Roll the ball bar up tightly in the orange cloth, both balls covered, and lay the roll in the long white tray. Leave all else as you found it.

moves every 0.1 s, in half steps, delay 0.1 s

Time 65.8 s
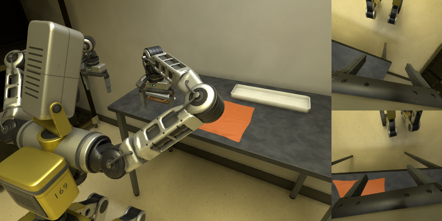C532 R486602423500600500406500535110e522561362 L413599464500600500406500535110e343557451

hold
B500500497
B500500491
B500500482
B500500472
B500500462
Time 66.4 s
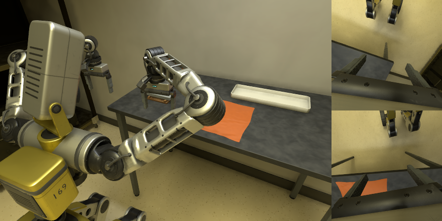C532 R489602419500600500408500540110e522561356 L418599464500600500408500540110e348557454

R501500498 L502500499 B500500454
B500500447
B500500440
B500500434
B500500429
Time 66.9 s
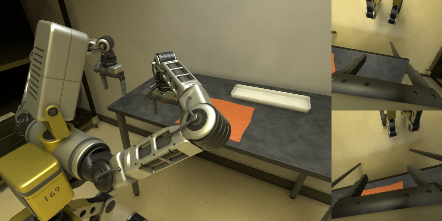C532 R499602400500600500419500558110e517561331 L439599459500600500418500558110e368557464

R501500498 B500500425
B500500422
B500500420
B500500419
B500500419
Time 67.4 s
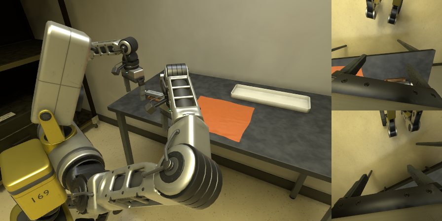C532 R505602370500600500439500579110e503561300 L465599444500600500439500579110e399557470

B500500420
B500500423
B500500427
B500500431
B500500437
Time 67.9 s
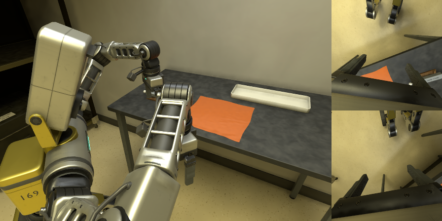C532 R503602342500600500464500593110e481561274 L485599424500600500464500593110e429557467

B500500443
B500500451
R502500501 B500500459
B500500467
B500500476
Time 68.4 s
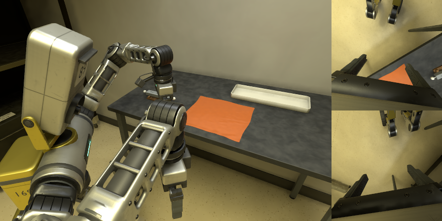C532 R498602325500600500481500598110e464561262 L495599409500600500481500598110e447557461

R499500502 L499500502 B500500486
hold
B507500499
B517500500
R504502501 B529500500
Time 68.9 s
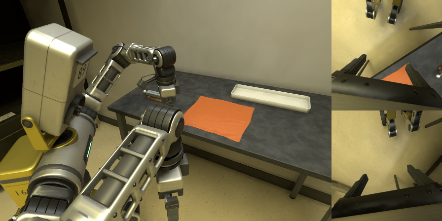C532 R499602323500600500484500599110e464561262 L499599407500600500483500599110e453557461

B539500500
B548500499
B555500499
B561500499
B565500499
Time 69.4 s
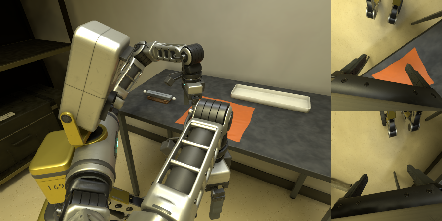C532 R522602327500600500484500599110e484561265 L522599411500600500484500599110e472557464

B566500499
B565500500
B563500500
B558500499
B552500499
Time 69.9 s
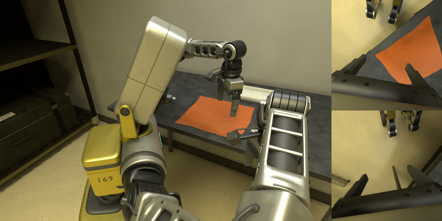C532 R557602332500600500484500599110e519561271 L557599417500600500484500599110e507557470

B544500500
B534500500
B523500500
B512500500
B504500502
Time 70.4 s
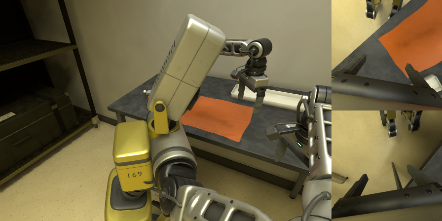C532 R577602336500600500484500599110e541561274 L576599420500600500484500599110e530557474

B500500510
B499500522
L499500502 B500500534
R501500502 B501500545
L499500502 B501500554
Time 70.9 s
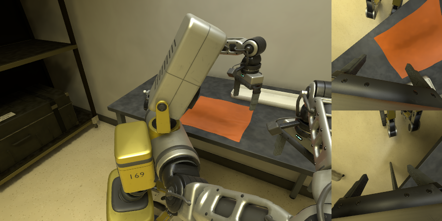C532 R580602345500600500475500597110e551561280 L571599428500600500474500597110e520557478

B500500562
L499500502 B500500568
B500500573
B500500576
B500500578
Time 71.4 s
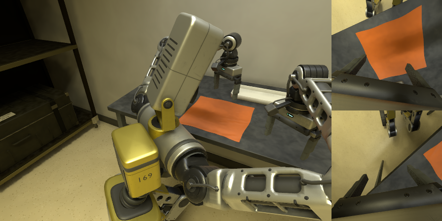C532 R585602371500600500450500587110e574561301 L555599449500600500450500587110e493557484

B500500578
B500500575
B500500571
B500500565
B500500558
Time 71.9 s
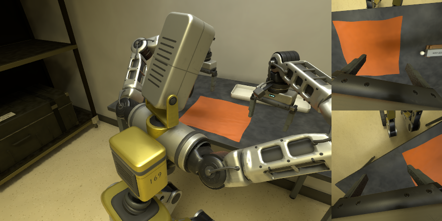C532 R583602398500600500429500570110e591561328 L533599466500600500428500570110e464557482

B500500549
B500500539
B500500528
L502500499 B500500517
R501500498
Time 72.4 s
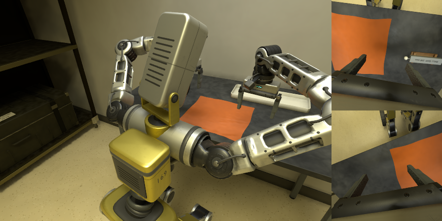C532 R580602411500600500420500560110e596561342 L521599471500600500420500560110e451557478

hold
hold
hold
R511504513500512500494 L489502509500486500496
R523508528500526500487 L479504517500472500492
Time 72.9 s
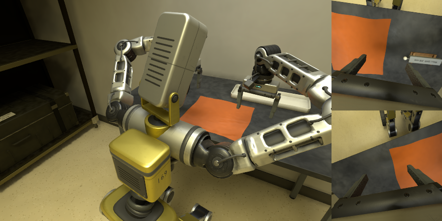C532 R581602412500600500422500562110e597561343 L520599472500600500417500556106e449557478

R525510534500530500500 L473506521500466500500
R525510534500530500494 L475506522500464500496
R526510532500530500500 L475506522500464500500
R526510532500530500494e495490526 L475506522500466500496
R525508534500530500500 L473506521500466500500e474498497
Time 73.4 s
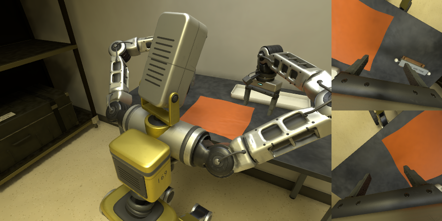C532 R587605421500600500440500580085e597560349 L514601477500600500405500530094e443558479

R525508534501530498493 L473504521500466500496
R526510532501530498500 L475504520500466500500
R526508532502530501494 L475506520500466500496
R526508532502530501500 L475506522500466500500
R526510532500530500494 L475506522500466500496
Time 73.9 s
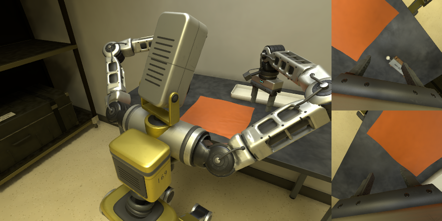C532 R594607431500600500468500595072e596558359 L506602483500600500400500495086e435559478

R527510535500530500500 L473506521499466502500
R525508534501530498494e503512534 L473506521499466502496e479500494
R526510532501530498500 L475506520500466500500
R526510532500530500493 L475504520500466500496
R526508532500530500500 L475504522500466500500
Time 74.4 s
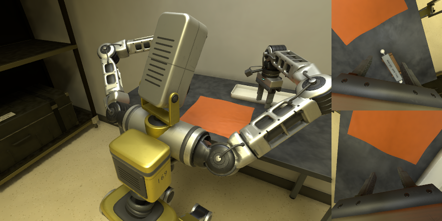C532 R602610440500600500496500600053e596560368 L499604489500600499407500463074e429560478

R526508532500530500494 L475506522502466501496
R526510532501530498500 L474506519502466501500
R525510534501530498494 L473506521500466500496
R525508534502530499500 L475506522500466500500
R526510532502530501493e500520537 L475506522500466500496e483502495
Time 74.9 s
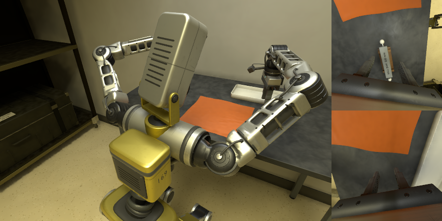C532 R608612448500600500522500598041e594562376 L492605494500600500422500438066e424562477

R526510532500530500500e499524539 L475506520500466500500
R526510532500530500494e492520543 L475504520500466500496
R526508532500530500500 L473506521500466500500e482516503
R525508530501528498500 L475506520500468500500
R515506521501518498500 L486504513500480500500
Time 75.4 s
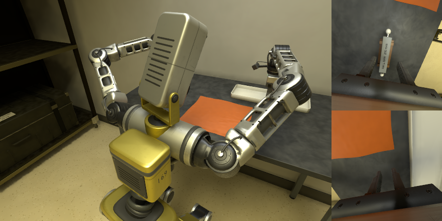C532 R615615457499600500549501587028e592567388 L485607500500600500446500416058e419564477

hold
hold
hold
L496532505e493524510
L491564508e486544519
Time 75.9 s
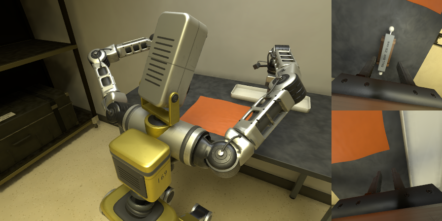C532 R616615458500600500553500585028e591569391 L484607501500600500451500413058e417565477

L488578511500502500500e483542516
L491570508
L497562503500502500500
L499552502e495532511
L499536502
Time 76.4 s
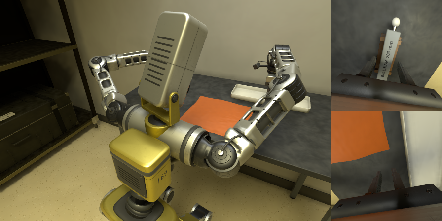C532 R616615458500600500553500585028e591569391 L482627503500600500450500414058e414577481

L498522499
hold
L500502500
hold
L500500500500500500460
L500500500500500500460
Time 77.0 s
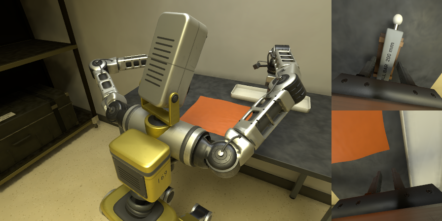C532 R616615459500600500553500585028e591569391 L482630503500600500450500414058e413578481

L500500500500500500460
L500500500500500500467
hold
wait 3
L502468501
L506438500
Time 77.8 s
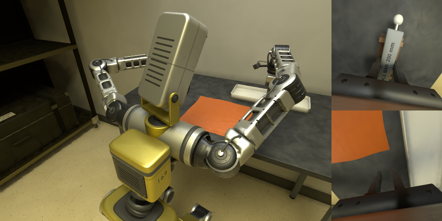C532 R616615459500600500553500585028e591569391 L482628503500600500450500414033e414578481

L523434492
L544452484
L569472478500502500500
L584486474e573460507
L589494472500502500500
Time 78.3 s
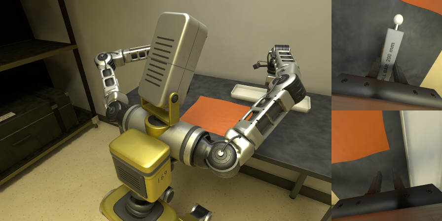C532 R616615459500600500553500585028e591569391 L494617499500600500449500414033e422571482

L592494470
L592494470500502500500
L592492470
L592492470501502498500e586482490
L587494473e581486486
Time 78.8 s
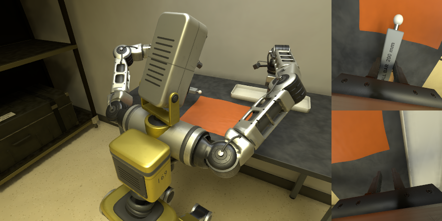C532 R616615459500600500553500585028e591569391 L521615491499600500447499415033e450563482

L553496482501502498500
hold
L500498500
L499498502
hold
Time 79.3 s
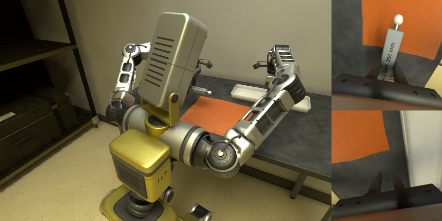C532 R616615459500600500553500585028e591569391 L528615489500600500447500415033e456562481

L505502497
L533512478
L564522458500498500500
L580528448
L581528449500498500500
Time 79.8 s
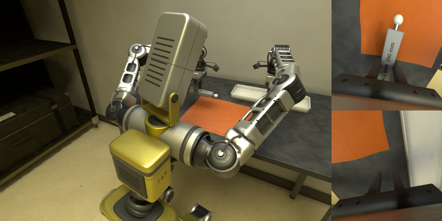C532 R616615458500600500553500585028e591569391 L538618483500600500447500415033e463563480

L581528449500498500500e582510469
L580528448500496500500e579512464
L574530453e572518467
L564532460501498498500
L541538474
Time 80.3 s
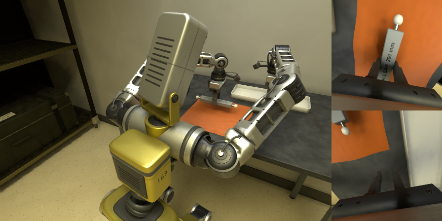C532 R616615459500600500553500585028e591569391 L559626470499600500449499414033e486566472

L518542489
L505532497
L500518500500500500517
L500506500
hold
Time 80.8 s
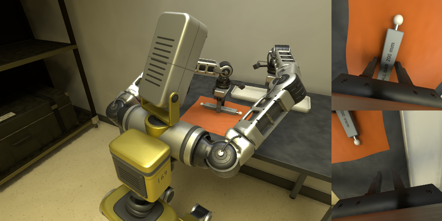C532 R616615458500600500553500585028e591569391 L563634467500600500450500413050e491571471

hold
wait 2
L496464505
L492430514500500500494
L480434540
L465464565500500500495
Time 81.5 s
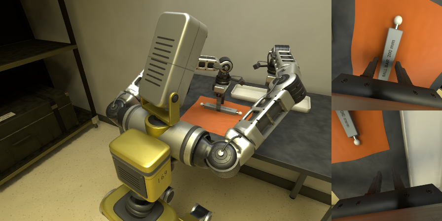C532 R616615458500600500553500585028e591569391 L562625469500600500450500414044e489568471

R499500502 L455482585
R496502505 L451488590500500500494e456500529
R484508520500498500500 L449492591e459502526
R471516535500496500500 L449490591500500500495e462504524
R464518539500496500500 L450490594
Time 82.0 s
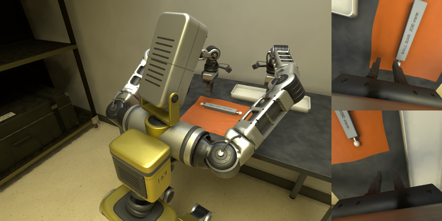C532 R614616461500600500552500585028e589570395 L549621492500600500450500413028e477568479

R467516536500496500500 L454492587
R479510523 L470496552
R493504508 L489498518
hold
hold
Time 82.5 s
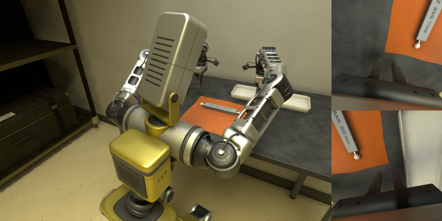C532 R608619468500600500550500586028e586572399 L541619507500600500450500413028e473570481

hold
hold
L502500499
L502500499
hold
hold
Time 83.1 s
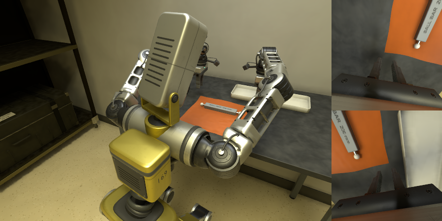C532 R608619468500600500550500586028e587572399 L541619507500600500450500413028e473570481

R487526509498500501500 L515526492498500501500
R475552516497500503500 L527550485497500503500
R474560518497498503500 L527558487497500503500
R480548513498500501500 L519550491498500501500
R488538507 L510540495
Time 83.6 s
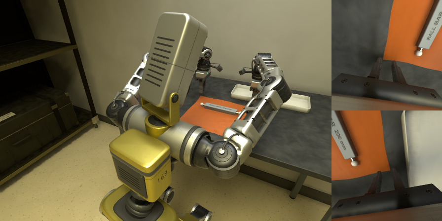C532 R604629470499600498550503587028e587576402 L546629504498600498450497413028e479575482

R497532503 L505532497
R502518501 L500516500
hold
hold
hold
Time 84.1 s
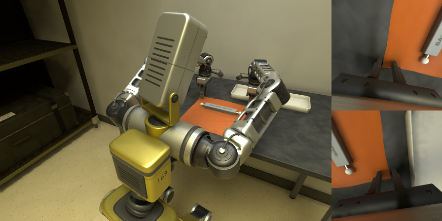C532 R603634471499600497550503586028e587578402 L546634504498600497450497413028e479577482

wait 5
R500502500 L500502500
R500504500 L500504500
R501508498 L500504500
R501508498 L500504500
R499506498500500500493 L498504499500500500493
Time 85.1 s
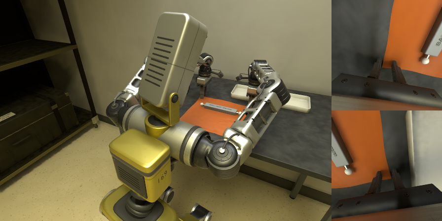C532 R603635471499600497550503586028e587578402 L546635504498600497450497413028e479577482

R497506497 L497502497
R495506494500500500493 L496500493500500500486
R496508493 L496502493
R496508493500500500493 L498504493500500500493
R496508493 L498504493
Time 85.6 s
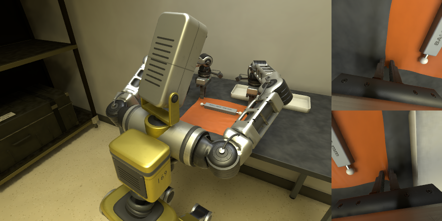C532 R602635470499600498550502586014e588577400 L546635503499600498450497413014e478576483

R498508493499500502495 L495504494500500500495
R496506493 L495504494
L497502497
hold
R501506498 L500504500
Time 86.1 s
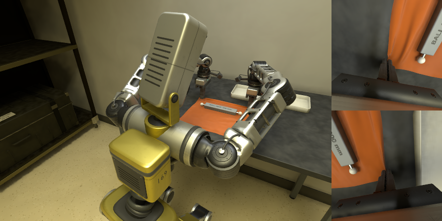C532 R601635468498600498550503586002e589576399 L545635501499600498450498413002e476576483

hold
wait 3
R496486493503500497500 L496484493502500499500
R492468485508500494500 L492464485507500496500
R490456478513500491500 L487452480513500491500
R486460475515500492500 L486458475515500492500
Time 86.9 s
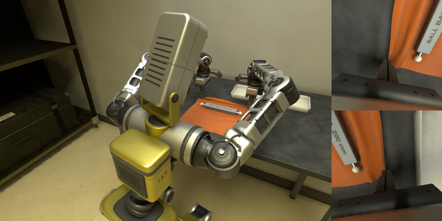C532 R600631466501600502550498586002e591570392 L544630499501600502450502413002e471571483

R484468470517500492500 L483470472517500490500
R481476465517500490500 L479478465517500490500
R478482462518500489500 L478482462518500489500
R478486462518500489500 L477486464518500489500
R481496465517500490500 L480496467517500490500
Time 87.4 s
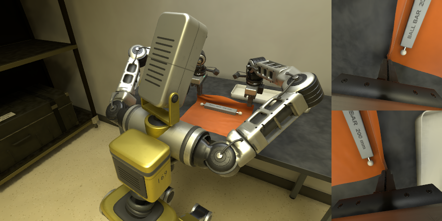C532 R595623457511598518549479585002e595562374 L539623490511598518451521415002e460562481

R484506470517500490500e517502449 L484506470517500490500e475474486
R484514475515500490500e517508457 L485514473515500490500
R484518475515500492500 L484516475515500492500
R484520475515500492500e513512462 L484518475515500492500
R484520475515500492500e517520463 L484520475515500492500
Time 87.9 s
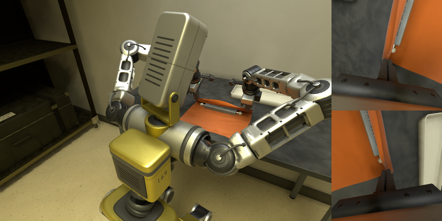C532 R590626449519592533546462580002e599563362 L534625482519592533454538420002e455557478

R484518475515500492500e514518467 L484520475515500492500
R486516475515500492510 L484516475515500492510
R489510480 L489510480510500495500
R491506487502500499504 L493506488502500499504
R491504487 L491502487500500500500
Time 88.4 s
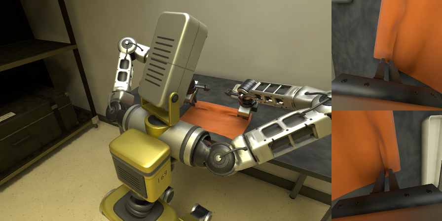C532 R587630443525587544543450575016e601566355 L530629476525587543457550425016e454554475

R489502482 L489500482
R492498485 L491500487
hold
hold
hold
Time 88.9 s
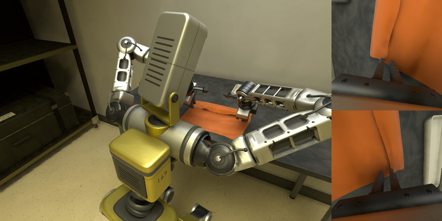C532 R585630441525587543544450575016e601566353 L529630473525587543457550425016e454553475

R492470485 L490470485
R485446466498500501503 L478444469498500501503
R479452450488500507500 L467450457488500507500
R479478444475500514503 L463478454477500514503e472496496
R478492438470500516500e493494479 L458492450472500519500e479502502
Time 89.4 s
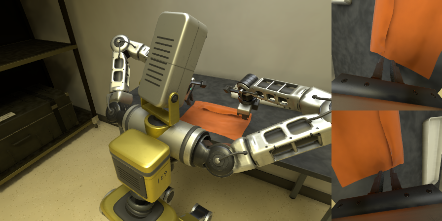C532 R581621431520591535546459579022e600565346 L522621465521591535454541421022e447551473

R476494431470500518503e493496479 L453494445470500518503e479508507
R474494430470500518500 L450498444470500518500e479510508
R474496430468500518503 L449498446470500518503e481512509
R475496428468500518500 L452496444468500518500e485512510
R478496433470500516500e511522491 L454496449470500518500
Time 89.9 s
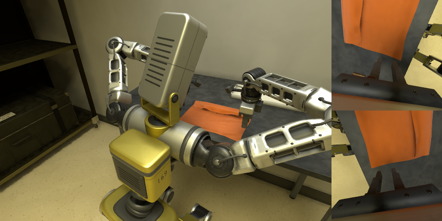C532 R574620412505600509550490586028e599565341 L509619450505600508450510414028e441553474

R487496459480500511500e513522498 L472498469482500511500
L491500489
hold
R500502500
L500500500
hold
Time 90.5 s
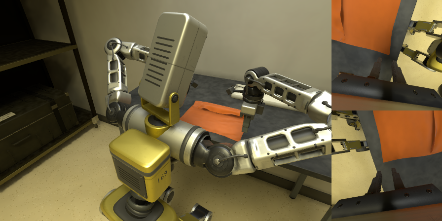C532 R573619407500600500550500587028e601568340 L506619446500600500450500414028e440554475

R493514504502500501500 L505516497
R477540514502500499500 L515542492502500499500
R470556518503500497500 L517556490
R472556517 L515554492502500499500
R480546511504500499500 L510546495502500499500
